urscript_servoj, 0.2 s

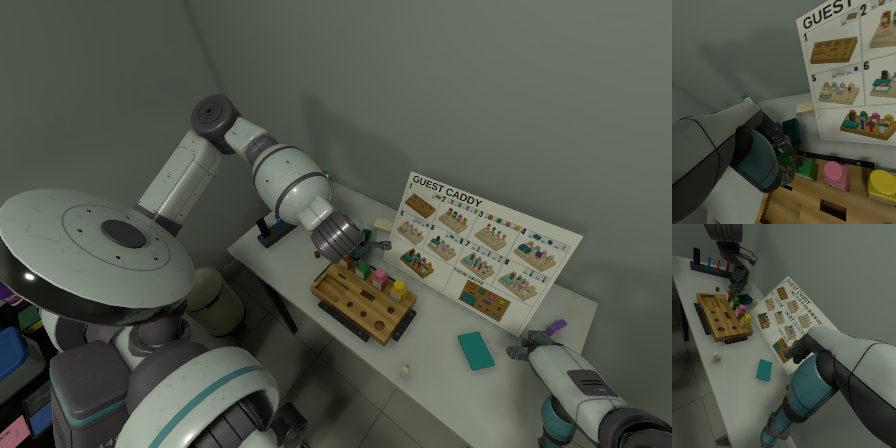R joints 25 69 59 116 103 -106 -14, 454 -567 1064, -1 0 -100, 83 56 0, 119, tips 21 -14 152, 30 130 154, 6 130 155. L joints 148 11 -99 118 85 -105 141, 581 -110 938, -1 -1 -100, -79 -62 1, 18, tips 21 -36 153, 34 -73 154, 8 -76 154. Torso joints 278. Camera 221 -454 1634, 45 50 -74, 63 -76 -13
servoj([0.4433, 1.2083, 1.0384, 2.0167, 1.7899, -1.8491, -0.2435]) # right
rq_move(0) # right
set_thumb([0.021, -0.014, 0.152]) # right
set_index([0.030, 0.130, 0.154]) # right
set_middle([0.006, 0.130, 0.155]) # right
servoj([2.5868, 0.1870, -1.7307, 2.0579, 1.4787, -1.8262, 2.4642]) # left
rq_move(216) # left
set_thumb([0.021, -0.036, 0.153]) # left
set_index([0.034, -0.073, 0.154]) # left
set_middle([0.008, -0.076, 0.154]) # left
set_torso([0.278])

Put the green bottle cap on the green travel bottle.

servoj([0.4442, 1.2066, 1.0399, 2.0197, 1.7913, -1.8484, -0.2411]) # right
servoj([2.5972, 0.1294, -1.7670, 1.9980, 1.5239, -1.8322, 2.5579]) # left
rq_move(247) # left
set_thumb([0.023, -0.051, 0.149]) # left
set_index([0.033, -0.066, 0.152]) # left
set_middle([0.009, -0.071, 0.152]) # left
